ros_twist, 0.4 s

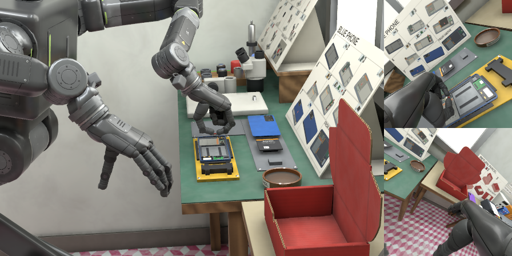R 375 -392 868, 0 0 -100, 100 0 0, 96, tips 15 -12 123, 21 106 124, 4 106 125, -13 107 122, -28 104 102. L 468 58 789, 0 0 -100, -98 -19 0, 0, tips 17 -35 106, 19 -55 108, 6 -43 68, -10 -41 60, -21 -40 55. Base. Camera 648 -1332 1329, -16 92 -35, 99 15 -5

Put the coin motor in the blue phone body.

right_twist: {linear: {x: 0.000, y: 0.000, z: 0.000}, angular: {x: 0.00, y: 0.00, z: 0.00}}
right_gripper: {position: 0.096}
right_thumb: {thumb_x: 0.000, thumb_y: 0.000, thumb_z: 0.000}
right_index: {index_x: 0.000, index_y: 0.000, index_z: 0.000}
right_middle: {middle_x: 0.000, middle_y: 0.000, middle_z: 0.000}
right_ring: {ring_x: 0.000, ring_y: 0.000, ring_z: 0.000}
right_little: {little_x: 0.000, little_y: 0.000, little_z: 0.000}
left_twist: {linear: {x: 0.070, y: -0.148, z: -0.038}, angular: {x: 0.00, y: 0.00, z: 0.00}}
left_gripper: {position: 0.000}
left_thumb: {thumb_x: 0.000, thumb_y: 0.000, thumb_z: 0.000}
left_index: {index_x: 0.000, index_y: 0.000, index_z: 0.000}
left_middle: {middle_x: 0.000, middle_y: 0.000, middle_z: 0.000}
left_ring: {ring_x: 0.000, ring_y: 0.000, ring_z: 0.000}
left_little: {little_x: 0.000, little_y: 0.000, little_z: 0.000}
cmd_vel: {linear: {x: 0.000, y: 0.000}, angular: {z: 0.000}}
